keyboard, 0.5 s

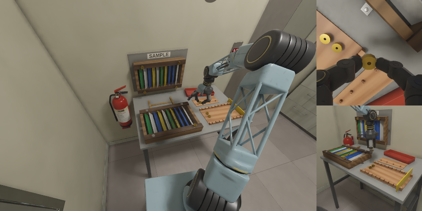R 365 674 740, -1 100 1, -81 -2 59, 20, tips 0 -23 175, 30 95 176, 0 20 177, -30 97 176. Base. Camera 796, 0 70 71, 100 0 0

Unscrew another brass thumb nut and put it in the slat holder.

> d56 s10 e55 x15
